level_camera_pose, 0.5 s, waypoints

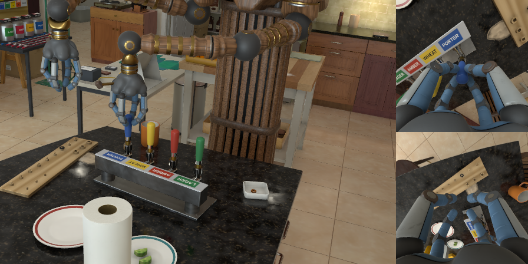R -476 558 1644, 0 100 1, 99 0 -12, 41, tips 0 -31 179, 30 0 179, 0 30 178, -31 0 179. L -205 630 1518, 0 100 0, -96 0 27, 24, tips 0 22 179, 22 -1 178, -1 -22 179, -23 1 179. Base. Camera 860, 3 40 92, 100 -8 0
R381639661500600501599500488041t500500500i500500500m500500500r500500500 L449658629500600500404500527024t500500500i500500500m500500500r500500500 B500500500

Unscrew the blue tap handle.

Rm501500500r499500499 L449658629500600500435500576034t500505500i505500500m501495500r496499500
